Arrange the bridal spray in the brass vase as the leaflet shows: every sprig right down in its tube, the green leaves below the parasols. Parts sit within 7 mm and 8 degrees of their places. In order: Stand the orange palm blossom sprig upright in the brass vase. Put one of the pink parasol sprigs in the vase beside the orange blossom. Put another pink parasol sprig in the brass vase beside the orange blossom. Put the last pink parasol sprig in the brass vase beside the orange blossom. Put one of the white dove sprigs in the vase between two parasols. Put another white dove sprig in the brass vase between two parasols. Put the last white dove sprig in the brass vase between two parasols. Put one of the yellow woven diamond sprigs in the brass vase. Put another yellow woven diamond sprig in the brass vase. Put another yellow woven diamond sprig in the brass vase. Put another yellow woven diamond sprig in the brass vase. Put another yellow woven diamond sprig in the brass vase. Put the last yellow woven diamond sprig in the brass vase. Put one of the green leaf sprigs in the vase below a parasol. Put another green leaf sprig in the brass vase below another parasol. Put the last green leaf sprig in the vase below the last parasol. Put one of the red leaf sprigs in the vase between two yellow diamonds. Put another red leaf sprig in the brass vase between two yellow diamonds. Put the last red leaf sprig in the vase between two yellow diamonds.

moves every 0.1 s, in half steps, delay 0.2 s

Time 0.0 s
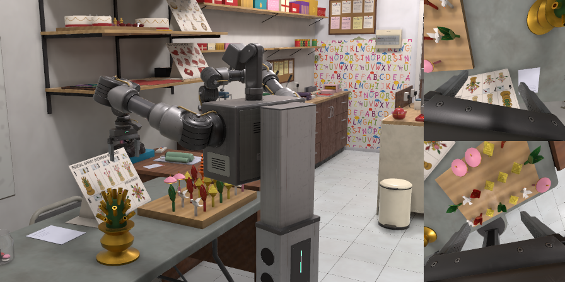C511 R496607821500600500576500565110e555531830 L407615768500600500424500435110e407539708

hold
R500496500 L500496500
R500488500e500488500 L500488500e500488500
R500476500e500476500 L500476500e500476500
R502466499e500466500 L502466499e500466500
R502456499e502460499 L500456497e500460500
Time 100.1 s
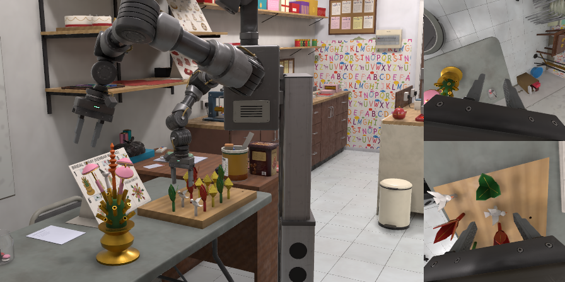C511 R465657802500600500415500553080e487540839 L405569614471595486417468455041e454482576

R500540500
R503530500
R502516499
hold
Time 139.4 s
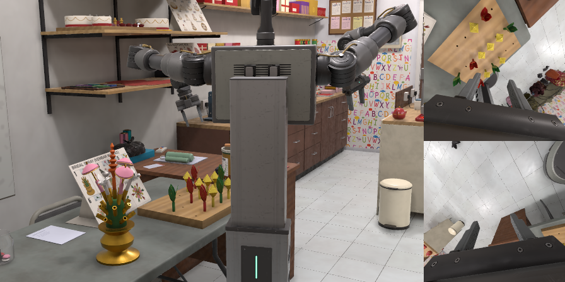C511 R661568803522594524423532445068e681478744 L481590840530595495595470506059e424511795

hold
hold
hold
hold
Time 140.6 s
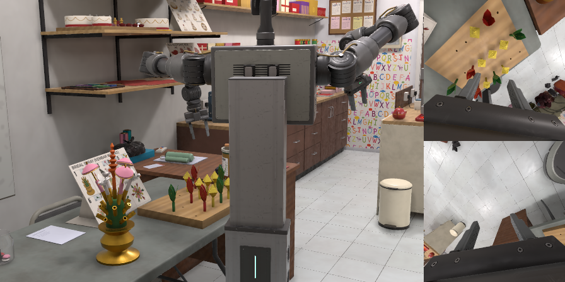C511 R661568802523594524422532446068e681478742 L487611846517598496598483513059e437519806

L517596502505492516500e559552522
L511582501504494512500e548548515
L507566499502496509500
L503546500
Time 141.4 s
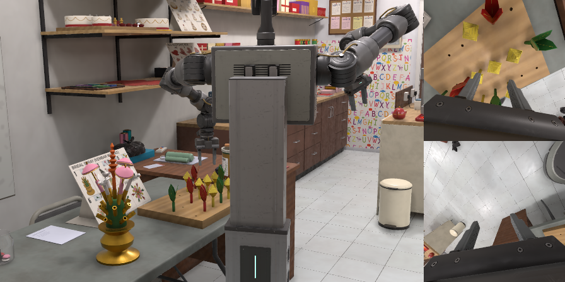C511 R662568802523594524422532446068e681478742 L493643848500600500598500522059e457537814

hold
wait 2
L503498500
hold
hold
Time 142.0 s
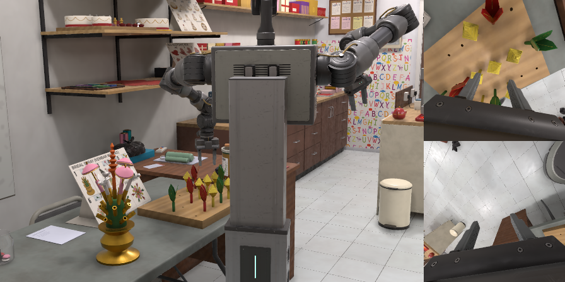C511 R662568801523594524422532446068e681478742 L493643848500600500598500522059e457537814

hold
L499524498
L497552500
L496576498
L497584500
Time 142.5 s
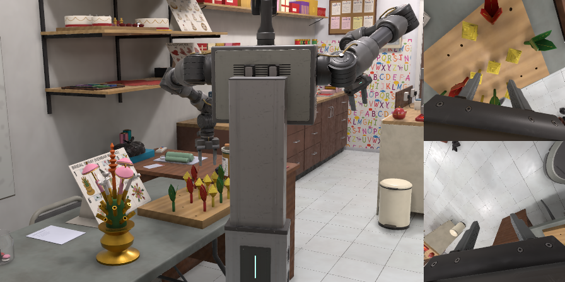C511 R662568801523594524422532446068e681478742 L493644848500600500598500522059e457538814

L499574498
L499554498500500500500
L500534500
L500526500
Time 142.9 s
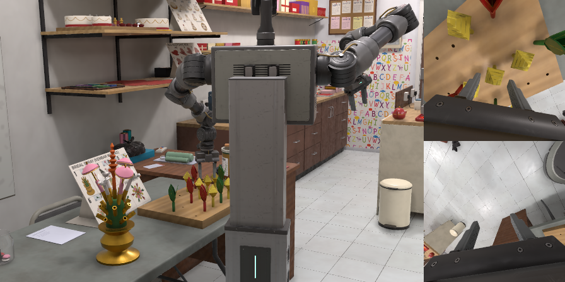C511 R661568801523594524422532446068e681478742 L492660848500600499598500522059e463550812

L500516500
L499506498
hold
L500498500502500499460
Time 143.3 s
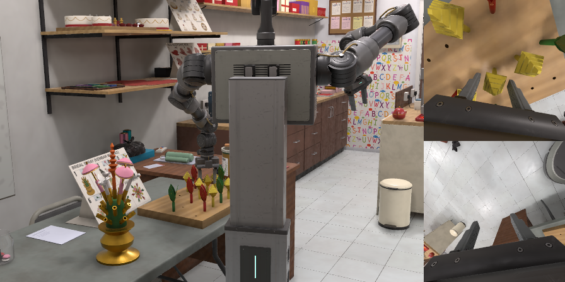C511 R662568801523594524422532446068e681478742 L492666848500600499598500522059e466554811

L500498500500500500460
L500498500500500500460
L500500500
hold
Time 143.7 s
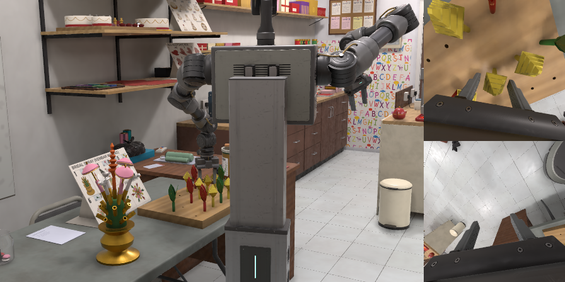C511 R662568801523594524422532446068e681478742 L492666848500600500598500522059e466554811

hold
L500500500500500500460
L500500500500500500462
hold
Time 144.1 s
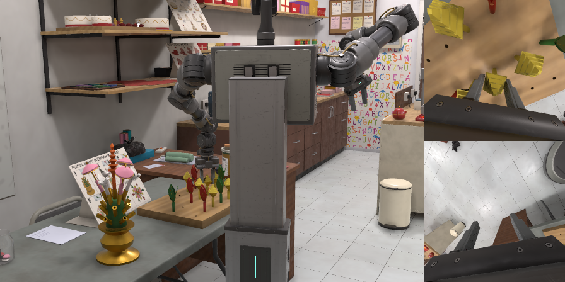C511 R662568801523594524422532446068e681478742 L492666848500600500598500522038e466554811

hold
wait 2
L500484500
L500466500
L500444500
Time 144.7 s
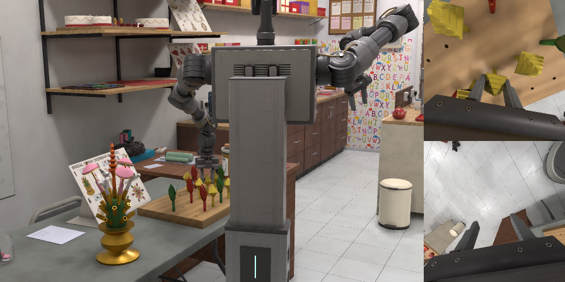C511 R662568801523594524422532446068e681478742 L492666848500600500598500522037e466554811

L499428498
L493412498499498496500
L489402496495498491500e448430498
L473402496493496485500
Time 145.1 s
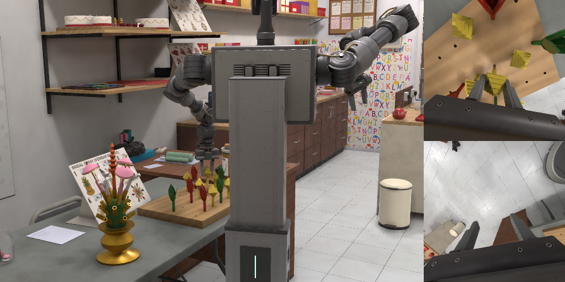C511 R662568801523594524422532446068e681478742 L492653848501600500598499522037e460546812

L456408496494494479500
L439422497492492473500
L428430503490492472500
L425440509490494472500
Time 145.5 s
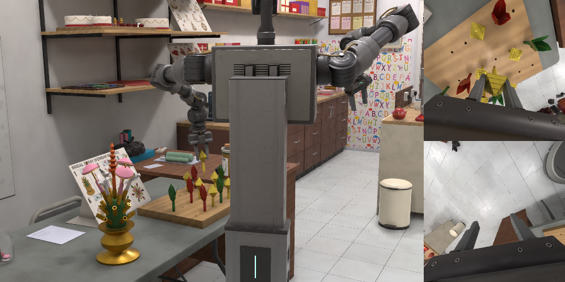C511 R662568801522594524422532446068e681478742 L486633847512599497596489526037e446533810

L432446514491496476500
L444456514492496483500
L462466513494498489500
L481482508497498492500
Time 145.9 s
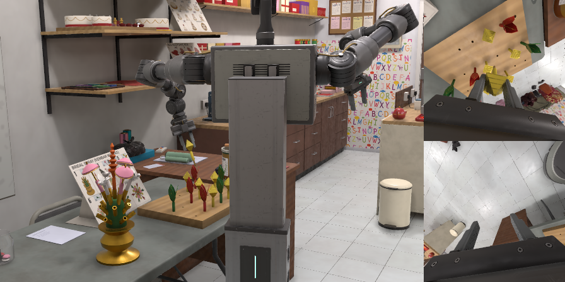C511 R661568801523594524422532446068e681478742 L471621849531595492591473531037e432527802

L494494502
L497500500500500500500
L500500500
hold
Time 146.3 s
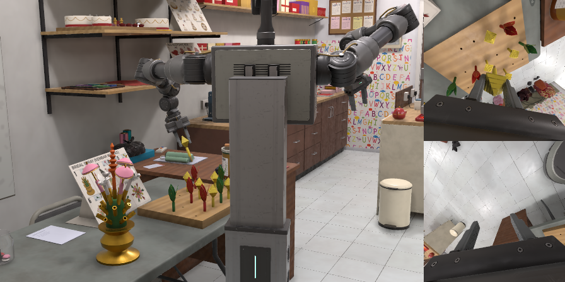C511 R662568801523594524422532446068e681478742 L467618850535593490590470533037e431526802

hold
hold
B500500504
B500500512
B500500521
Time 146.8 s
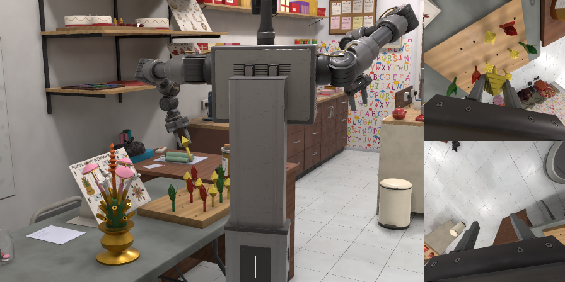C511 R661568801523594524422532446068e681478742 L467618851535593490590470532037e431526802

R496498501 L494500499 B500500530
B500500539
B500500546
R497500500 B500500552
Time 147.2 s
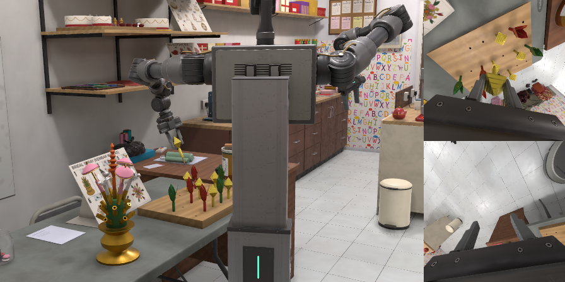C511 R653568810521594526427532440068e678478750 L455617844535593492587470539037e425526795

R498500501 L499500498 B500500559
B500500565
B500500570
L498500497 B500500573
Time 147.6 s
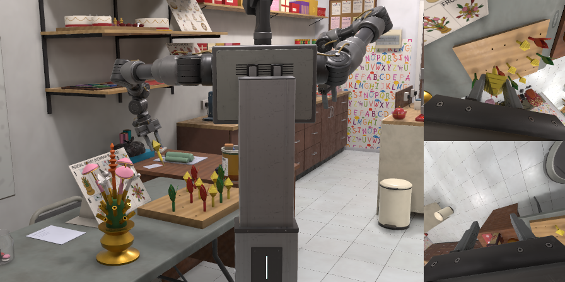C511 R631568827516594529438532429068e667478771 L431618827536593499579470553037e410526774

B500500577
B500500580
B500500580
B500500580
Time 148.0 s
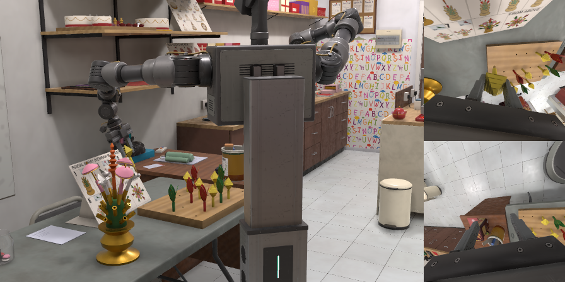C511 R598568843509594531456532416068e646478796 L402618797536593507565470570037e394526741

R502500499 B500500581
B500500579
B500500576
B500500572
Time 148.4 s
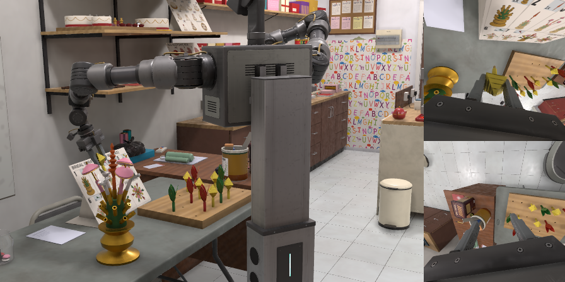C511 R559568851501594533478532408068e617478818 L381618758533593515546470584037e387526703

B500500567
B500500563
B500500558
L501498502 B500500550
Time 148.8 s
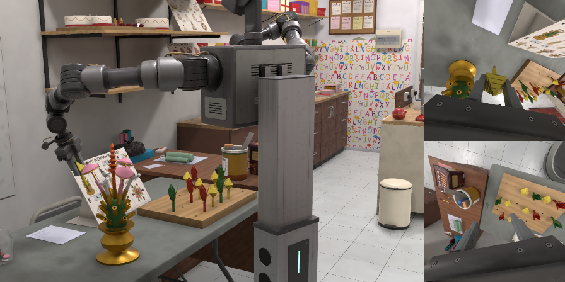C511 R524568850494594532498532405068e587478831 L370618721529593522527470592037e388526667

R503500500 B500500543
B500500534
R504500502 L502500503 B500500527
B500500518
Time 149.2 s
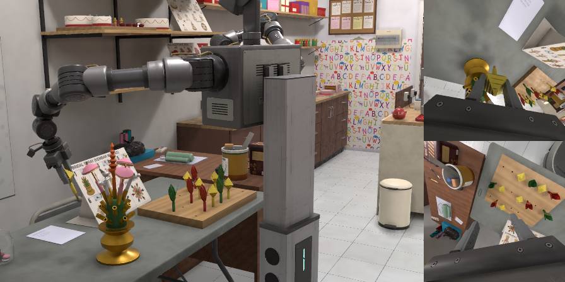C511 R501568845489594531512532406068e565478836 L368618695525593526513470594037e394526643

L501498504 B500500510
R504500502
hold
L501500502
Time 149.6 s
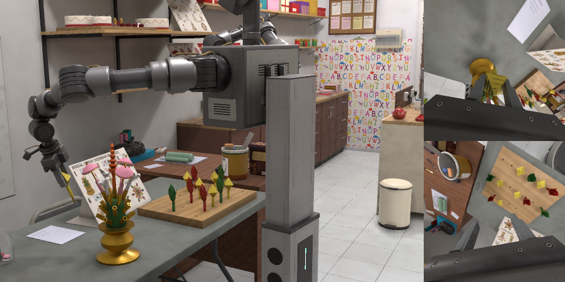C511 R494568843488594531517532407068e556478837 L368618687524593528508470595037e398526634

hold
hold
hold
L502488483503500495500
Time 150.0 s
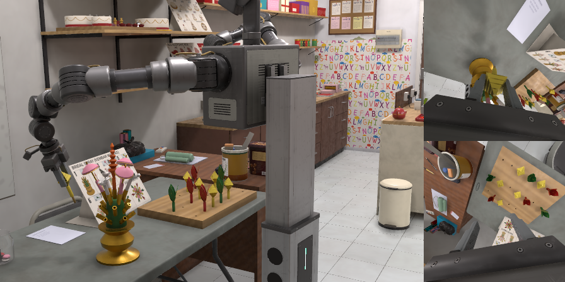C511 R495568843488594530517532407068e556478837 L368618687524593527508470595037e398526634

L504476463508500488500
L512464442512500480500
L523462426514500476500
L539464420514502473500
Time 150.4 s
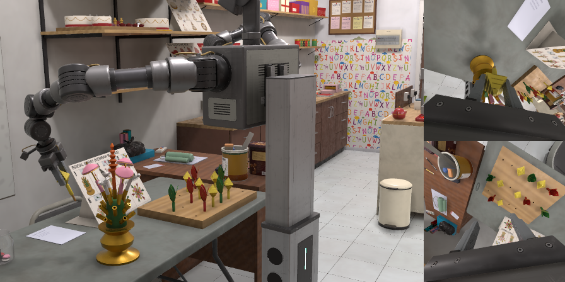C511 R494568844488594530517532407068e556478837 L369614683529591531506466594037e398525632

L551474426515502470500
L556504458510502474500
L552530492505502483500
L541540513502502493500
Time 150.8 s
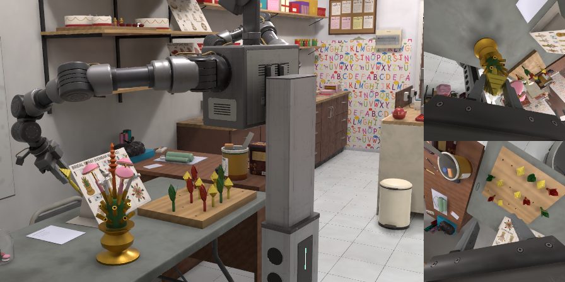C511 R495568843488594531517532407068e556478837 L377608667545580540499456590037e400523623

L529536518
L520528515
L513520510
L507512505
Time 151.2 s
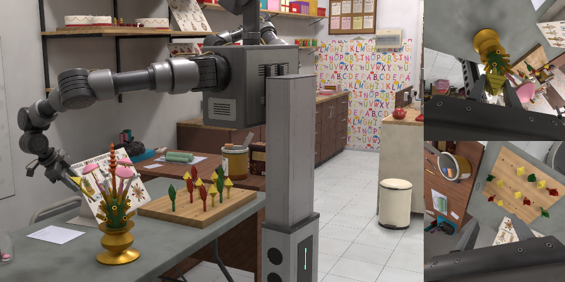C511 R494568844488594530517532407068e556478837 L385616669550577540498454589037e402528620

L502504503
hold
hold
hold
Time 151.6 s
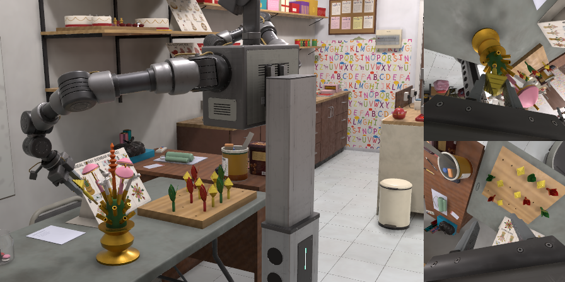C511 R494568843488594531517532407068e556478837 L386618670550577541498454589037e402530619

hold
hold
L500500497
hold
L500500497
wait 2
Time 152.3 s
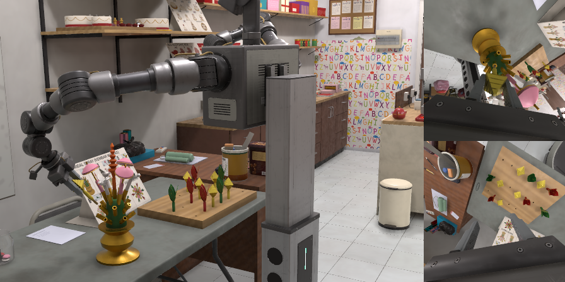C511 R494568843488594531517532407068e556478837 L386618670550577540498454589037e402530619

hold
L501500502
L504502505500500497500
L506504508
L508508507
L507508505
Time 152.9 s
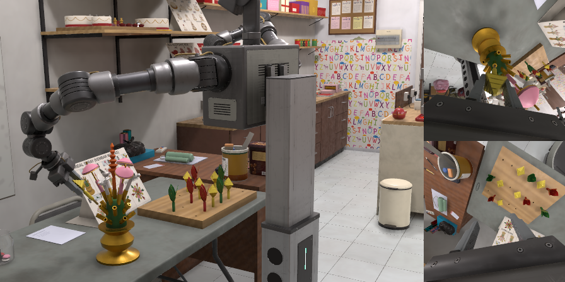C511 R495568843488594531517532407068e556478837 L387619670551576541498454589037e402530620

L505508503
L507508505
L507508505
L507508505
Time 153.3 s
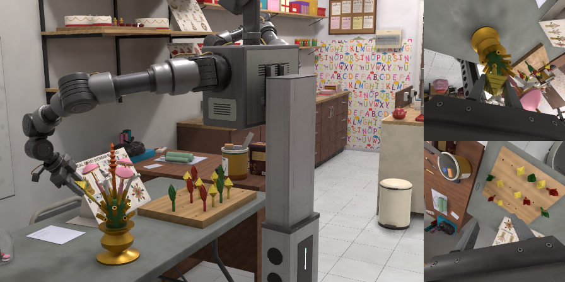C511 R495568843488594531517532407068e556478837 L388620671551576541497454589037e402531620

L507508505
L507508505
L505508503
L505508503
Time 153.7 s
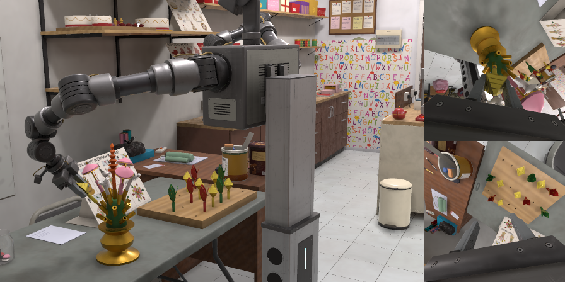C511 R494568843488594531517532407068e556478837 L389622672551576540498454589037e402532620

L507508505
L507508505
L507508505
L507508505
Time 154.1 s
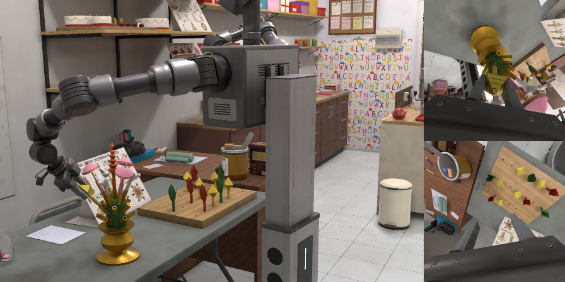C511 R494568843488594531517532407068e556478837 L390624673551576541497454589037e402533620

L507508505
L505508503
L505508503
L505506503
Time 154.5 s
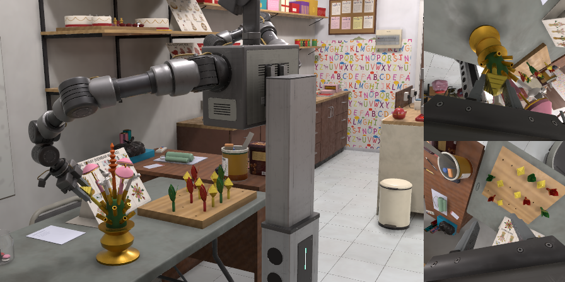C511 R494568843488594531517532407068e556478837 L392626674551576540498454589037e402535620

hold
hold
hold
L501500502
hold
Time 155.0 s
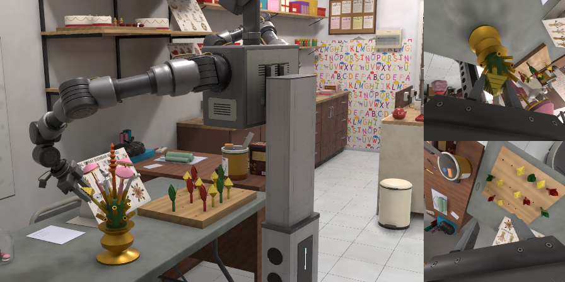C511 R494568843488594531517532407068e556478837 L392626675551576541497454589037e403535620

hold
hold
L500500500
hold
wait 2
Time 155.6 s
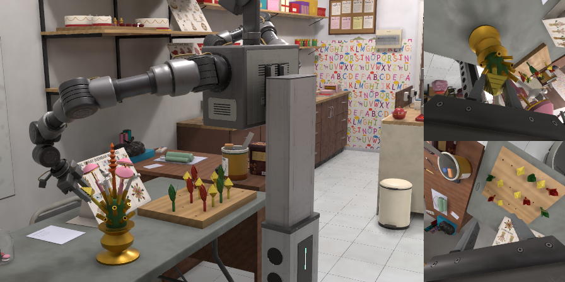C511 R495568843488594531517532407068e556478837 L392626675551576541498454589037e403535620

L500500500500500500514
hold
hold
hold
hold
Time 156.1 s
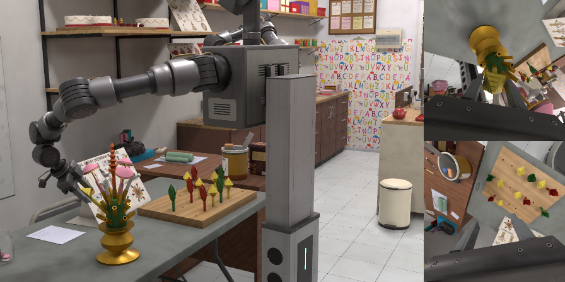C511 R495568843488594531517532407068e556478837 L392626675551576540498454589051e402535620

L498492497
L491484489
L481468482
L471454477
L460440473498500501500
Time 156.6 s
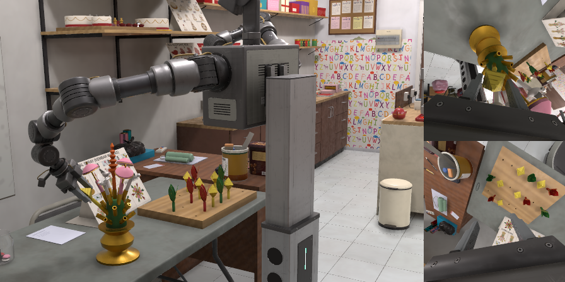C511 R495568843488594531517532407068e556478837 L391625674551576541498454589051e402534620

L450432473497500502504
L444438501490498510500
L444458545482496517504
L456484573477496519500
